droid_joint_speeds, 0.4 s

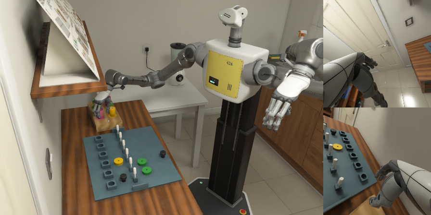R joints 4 46 8 109 48 -74 0, 560 -518 1011, 2 -2 -100, 98 17 2, 61, tips 12 12 134, 26 89 135, 7 89 135, -11 43 71. L joints 29 93 12 117 91 -93 36, 510 483 1426, 0 0 -100, -100 0 0, 104, tips 9 10 133, 25 -112 135, 7 -113 135, -11 -113 131. Torso joints 880. Base. Camera 1328 794 1901, -60 -63 -49, -73 68 2

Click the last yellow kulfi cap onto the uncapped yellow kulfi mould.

[0.28, -0.18, -0.39, 0.05, -0.11, -0.08, -0.02, 0.41, 0.000, 0.000, 0.000, 0.000, 0.000, 0.000, 0.000, 0.000, 0.000, 0.000, 0.000, 0.000, 0.00, 0.00, 0.00, 0.00, 0.00, 0.00, 0.00, 0.00, 0.000, 0.000, 0.000, 0.000, 0.000, 0.000, 0.000, 0.000, 0.000, 0.000, 0.000, 0.000, 0.000, 0.000, 0.000, 0.000]
